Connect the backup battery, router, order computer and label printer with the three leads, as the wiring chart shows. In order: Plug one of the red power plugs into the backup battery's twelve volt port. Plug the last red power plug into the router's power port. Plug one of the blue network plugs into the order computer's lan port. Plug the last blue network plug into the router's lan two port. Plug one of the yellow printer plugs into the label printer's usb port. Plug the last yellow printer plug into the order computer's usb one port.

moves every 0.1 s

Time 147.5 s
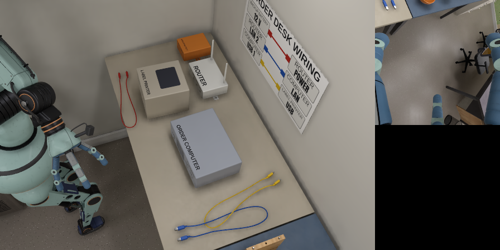C556 R427725356543569442447467422142t500418647i571541647m429541647e338647442

hold
B504498496
B514493486
B528486473
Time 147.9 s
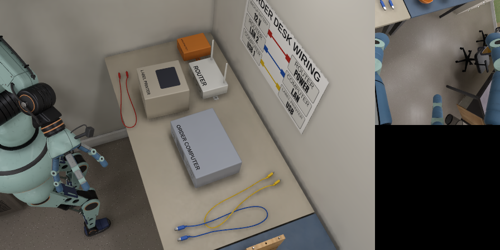C556 R428725354542569441444468423142t500418647i571541647m429541647e341647443

B539480462
B547476453
B551473449
B550474451
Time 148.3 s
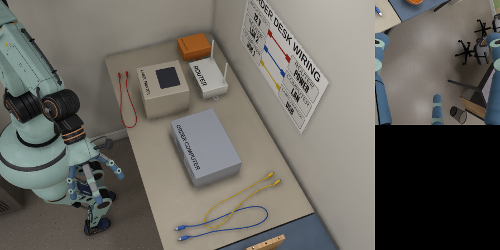C556 R440725345533569435434468432142t500418647i571541647m429541647e363647445

B544477457
B534482466
B522489477
hold
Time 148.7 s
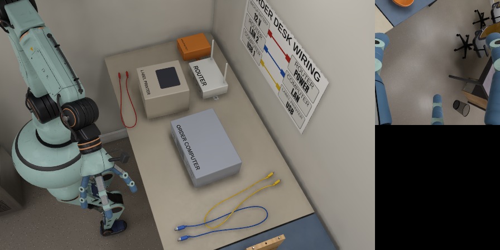C556 R447725337526569433428467438142t500418647i571541647m429541647e382647444

hold
hold
hold
hold
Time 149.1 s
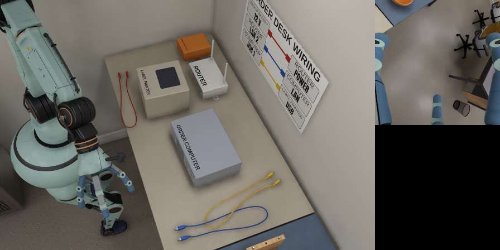C556 R446725338527569433428468438142t500418647i571541647m429541647e382647444

hold
hold
hold
hold
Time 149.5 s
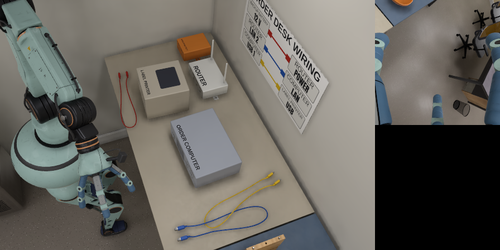C556 R446725338527569433428467438142t500418647i571541647m429541647e382647444

hold
hold
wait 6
R510502509501497499500t500512500i490494500m510494500
R522505520503494498500
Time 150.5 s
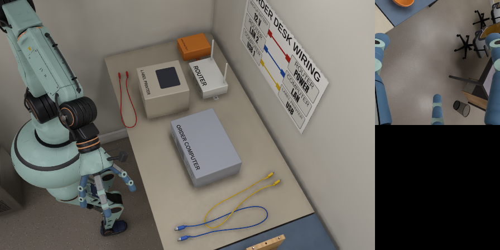C556 R448725339528569433429468437141t500422647i568539647m432539647e382647444

R534508532505490498500t500510499i491495499m509495499
R543510542506487497500t500506499i491495499m509495499
R545511548507486497500t500506500i490495500m510495500
R542511551507486497500t500506500i490494500m511494500
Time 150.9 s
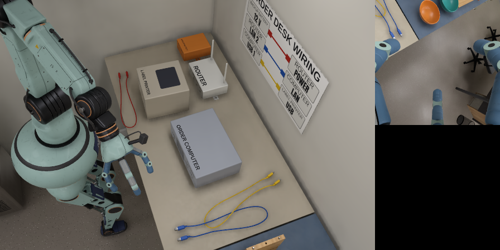C556 R465729356541573445440476424112t500434646i554531647m446531646e380647443

R540511555508486497500t500506500i489494500m511494500
R536510556508486497500t500507500i490494500m510494500
R532510559508486498500t500508500i490494499m510494499
R529510561509486498500t500509500i490494495m510494495
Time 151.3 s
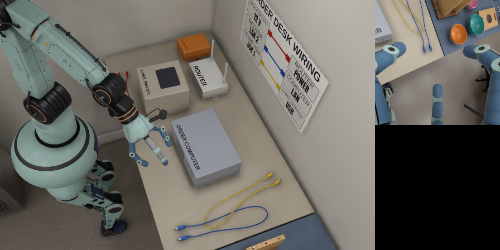C556 R481734381552576462455486412087t500443647i542524646m458524646e379646441

R525510562509486498500t500509500i490494491m510494491
R523510564509485498500t500509500i488493488m512493488
R519510566509486499500t500512495i489494491m510494491
R515509566509486500500t500512491i490494495m509495495
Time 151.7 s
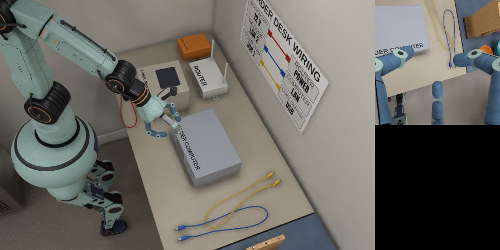C556 R490738408559578482474498404055t500456645i527516634m473516634e380646439

R510508568509486500500t500512488i498499498m502499498
R507508568510486500500t500512491i497498499m504498499
R503508569510486501500t500509495i498499500
R500508568509487501500t500507498
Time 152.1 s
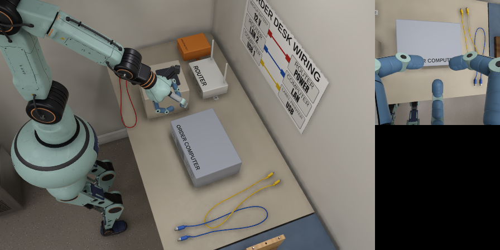C556 R494742437560580504493510401037t500472633i522513632m478513632e382646437

R495508568509487502500t500500501i498499499m502499499
R491508567509487503500t500500501i490494494m509494495
R488507566509487503500t500501500i499500500m500500501
R485508567509488503500t500503499i502501502
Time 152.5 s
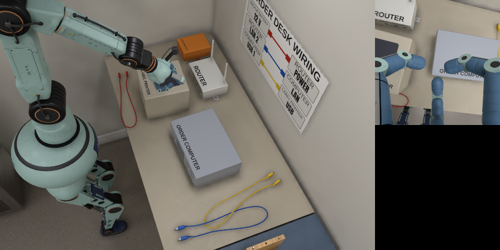C556 R490746466554580524510521403027t500473634i516509630m483510630e385646436

R481508566509488504500
R478509563509488505500
R474510561508488505500
R471511561507489505500
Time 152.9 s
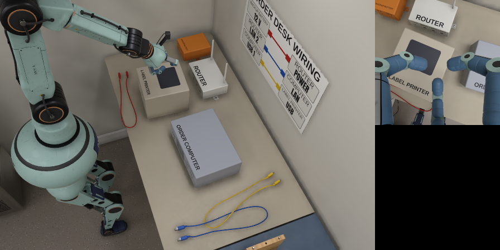C556 R480750494544580541524533409032t500475633i520512633m479512633e391647438

R468512559507489506500
R466513556507490507500
R464516554506491508500
R462519551504491508500
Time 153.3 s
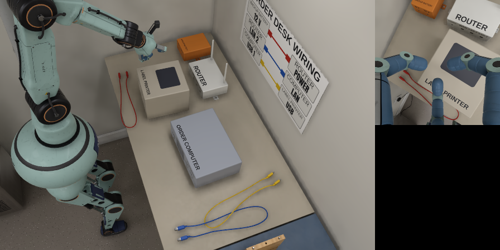C556 R465757519530580553533543416032t500475633i520512633m479512633e397649444

R460522548503491509500
R458526545503492509500
R458532540501494509500
R459537535499495510500
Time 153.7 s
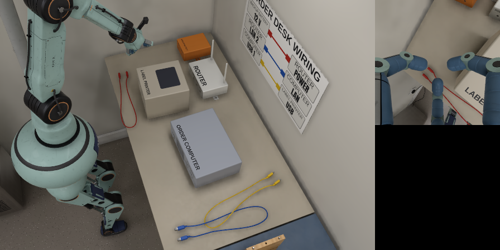C556 R446769539513581557536549421032t500475633i520512633m479512633e404653457

R461543530498497510500
R464549524496498510500
R469555516494500509500
R473560508493502509500
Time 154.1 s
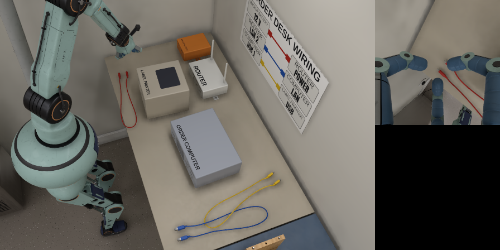C556 R430790549500586551531549418032t500475633i521512633m479512633e411662476

R478563501492503508500
R484561495491504507500
R490551491492504505500
R494536491495503504500
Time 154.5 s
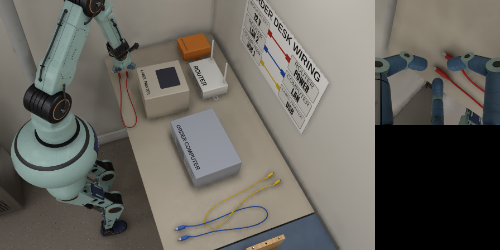C556 R423816548493591540521541411032t500475633i521512633m479512633e417678493

R497518494
hold
R500500500499500500500
hold
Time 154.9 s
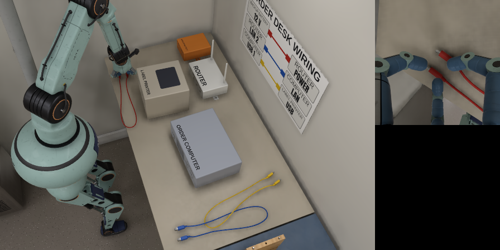C556 R422821546492592538519539410032t500475633i521512633m479512633e418681495

R500500500
Rt500507502
Rt500508507
Rt500515500
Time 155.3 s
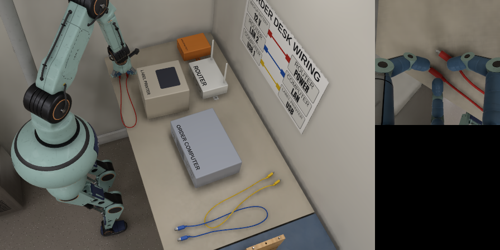C556 R422821546492592538519539410029t500481636i521512633m479512633e418681495

Rt500521490
Rt500521489
Rt500519487
Rt500517485
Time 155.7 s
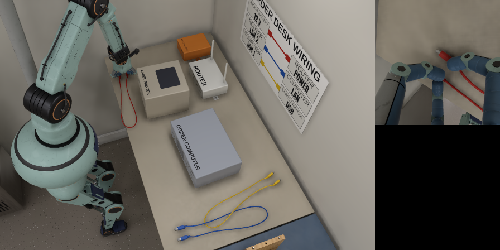C556 R422821546492592538519539410020t500506625i521512633m479512633e418681495

Rt500516484
Rt500514483
Rt500511486
hold
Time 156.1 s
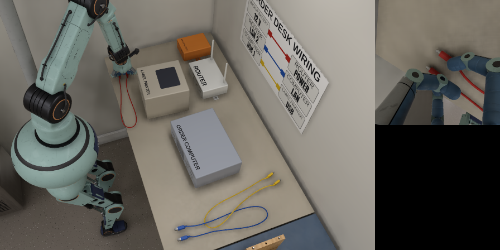C556 R422821546492592538519539410033t500525604i521512633m479512633e418681495

hold
R509502497499498500500t500501499
R517505495499495499500
R514511496t500500501
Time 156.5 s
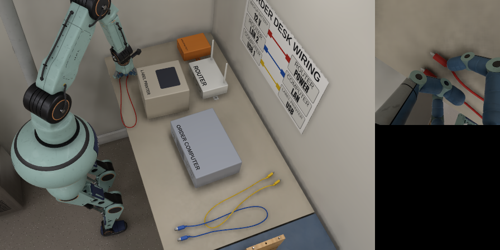C556 R425822545491593537523538410035t500528600i521512633m479512633e421682495

R505515499499499500500t500500502
R500511500
R500503500
hold
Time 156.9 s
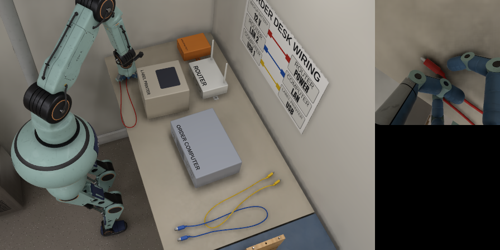C556 R427826545490593536524537410035t500528602i521512633m479512633e423685496

hold
Ri493496502m507496502
hold
Ri493496501m507495501
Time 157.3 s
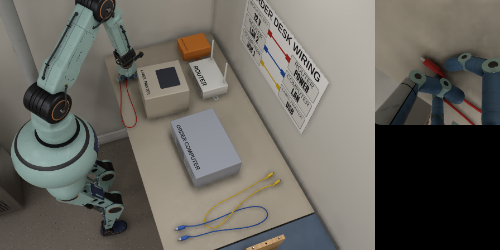C556 R427826544490593536524537410028t500528603i516509635m484510635e423685496

Ri491495499m509495499
Ri491495497m509494497
Ri490494496m510494496
Rt500500498i490494495m510494495
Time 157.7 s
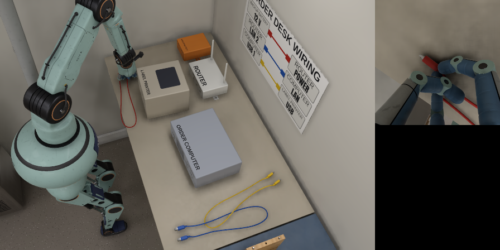C556 R427826544491593536524537410016t500528603i509505634m491504634e423685496

Ri489496495m512496494
Ri489498494
hold
Rm512499493
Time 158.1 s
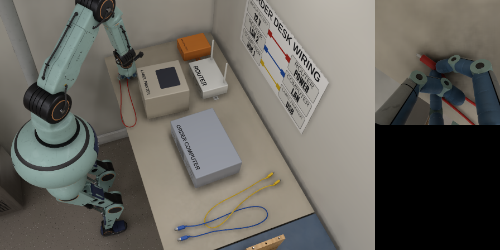C556 R427826544491593536524537410014t500528601i508501635m492501635e423685496

Rt500500501
R500499500
R500491500
R500482500
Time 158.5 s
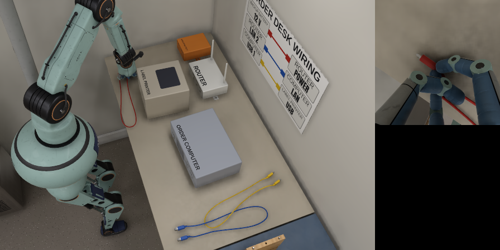C556 R427825544491593536524537410014t500528602i508501635m492501635e422684495

R499475500
R499474499
R500483500
R500495500
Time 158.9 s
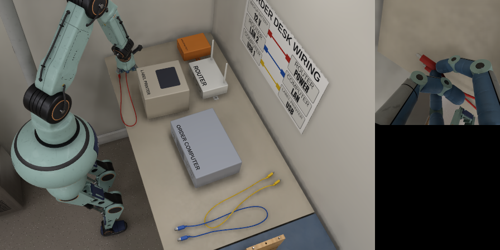C556 R427815544491593536524537410014t500528601i508501635m492501635e419677490

hold
hold
hold
hold
R500499500501494498500
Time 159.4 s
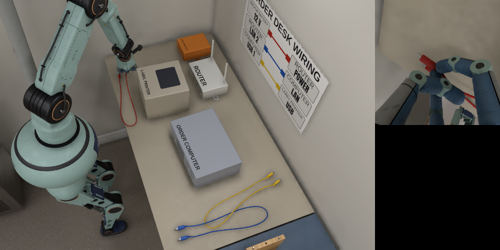C556 R427815544491593536524537410014t500528602i508501635m492501635e419677490

R500497500502487496500
R501495501503479494500
R502494501503474492500
R503494502504471490500
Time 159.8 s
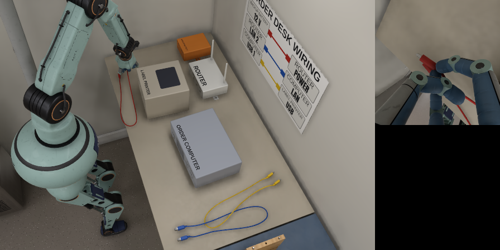C556 R427813545488592536552537423014t500528601i508501635m492501635e419676489

R504495503504471490500
R506495503504471490500
R507495504504471490500
R508495505504471490500
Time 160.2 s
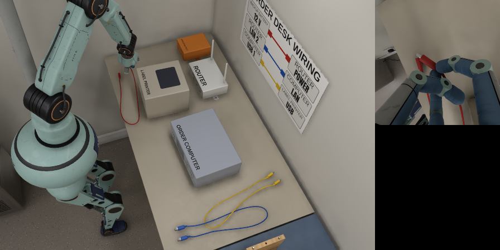C556 R429811546487592536581531451014t500528601i508501635m492501635e420675488

R510496505504472490500
R511497505504472489500
R511497506504472489500
R512497507504471489500
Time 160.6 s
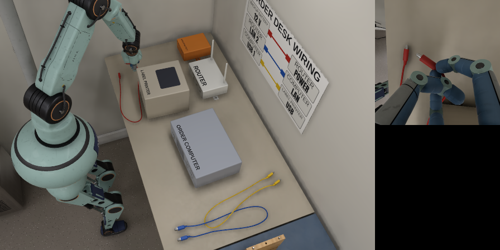C556 R434809548486592536599516497014t500528602i508501635m492501635e421676488

R513498507504472489500
R514498507504472489500
R515498507503472489500
R515499508503472488500
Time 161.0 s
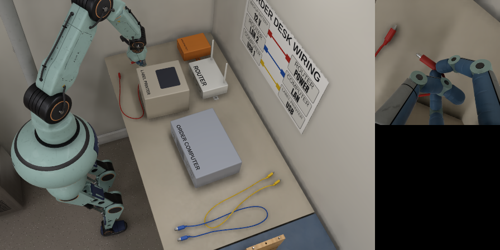C556 R440808552486593535592498540014t500528601i508501635m492501635e423678488

R515499509503472488500
R516499509503472488500
R517499509502472488500
R517500509502473488500
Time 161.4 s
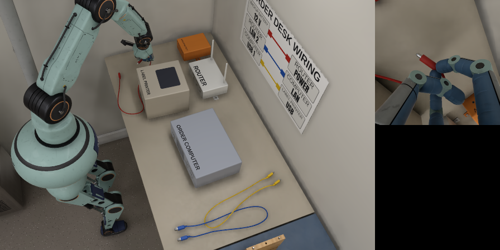C556 R447808555489594533565482574014t500528602i508501635m492501635e425680490

R517500510502472487500
R517500510501472487500
R517500509501473488500
R516500509500473488500
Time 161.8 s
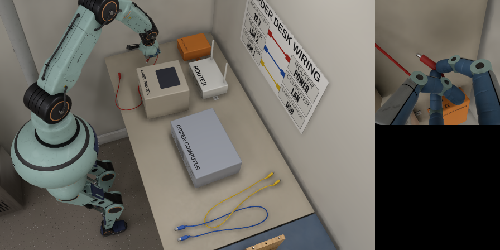C556 R454808559492595531530472591014t500528601i508501635m492501635e427683491

R517501510500472487500
R516501510499472488500
R516501509499472488500
R516501509499472488500
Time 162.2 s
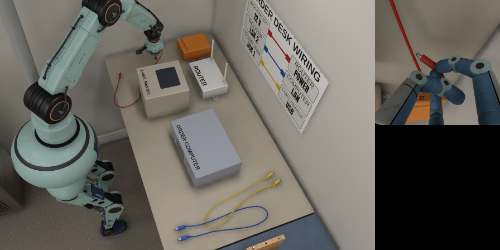C556 R462808564498596528478472593014t500528601i508501635m492501635e428687494

R515501510498472488500
R514502510497473488500
R514502509497473488500
R513503508496472488500
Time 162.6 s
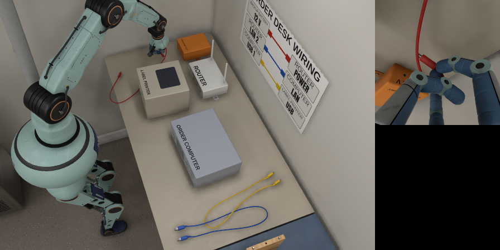C556 R468809567504597524437483576014t500528602i508501635m492501635e429692497

R512503508496472488500
R510503508495472488500
R509503507494472489500
R509503507494473489500
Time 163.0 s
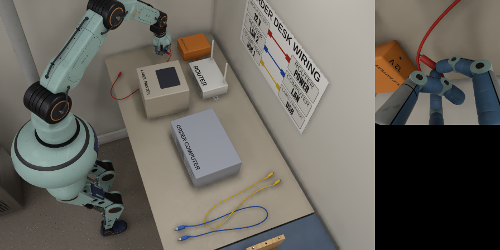C556 R473810571511597520410502543014t500528601i508501635m492501635e429696500

R509503506493473489500
R507503506492472489500
R505505505492472490500
R504505504491472491500
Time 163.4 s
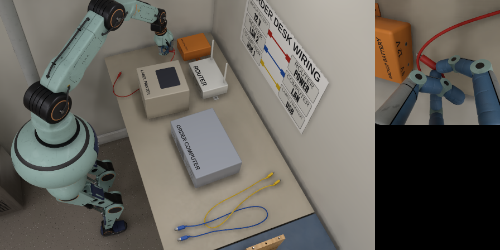C556 R477812573519597515402519501014t500528602i508501635m492501635e428700503

R503504503491474491500
R501504502492478493500
R500503501494484495500
R500501501497492497500
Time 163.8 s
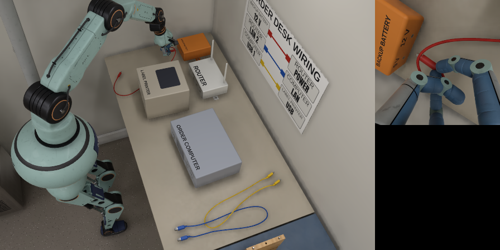C556 R478814574525596511410527466014t500528601i508501635m492501635e427703505

hold
hold
hold
R505507500500499501500
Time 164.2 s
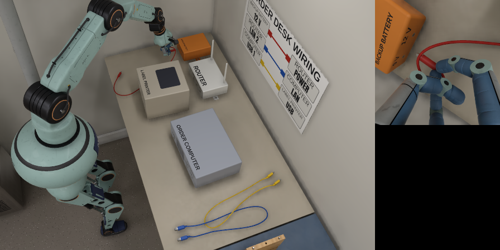C556 R478814574525596511411528464014t500528601i508501635m492501635e427703506

R510513499499499501500
R512515499499499501500
R510512500500499501500
R508510500500499501500
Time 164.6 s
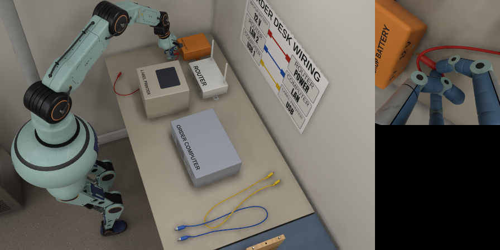C556 R482820574523597510411525462014t500528602i508501635m492501635e430709506

R506508500
R503505500
hold
hold
hold
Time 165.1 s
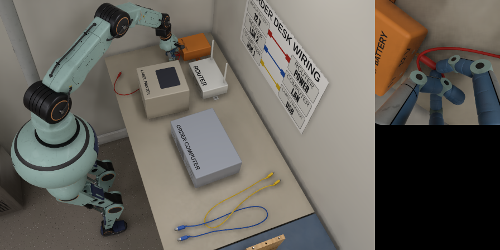C556 R483822574523597510411525462014t500528601i508501635m492501635e431711507

hold
hold
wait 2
R500499500
R501498500
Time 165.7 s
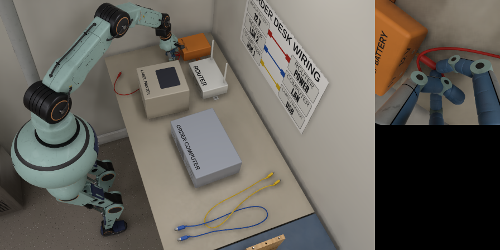C556 R483822574523597510411525462014t500528602i508501635m492501635e431711507

R502498501
R504499502500500501500
R504500502
R504501501
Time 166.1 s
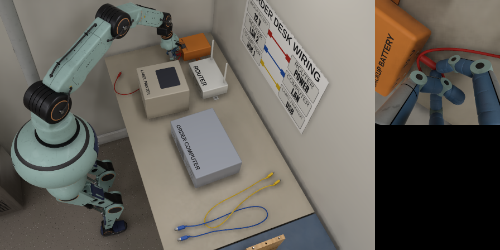C556 R485821574522597510411524462014t500528601i508502635m492501635e432712507

hold
R502500501
hold
hold
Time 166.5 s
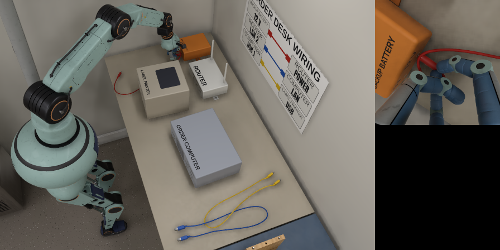C556 R485821574522597510411524462014t500528602i508503635m492502635e432713507

R502499501501500495500
R503499501503500490500
R502499501504500490500
R502499501503500492500
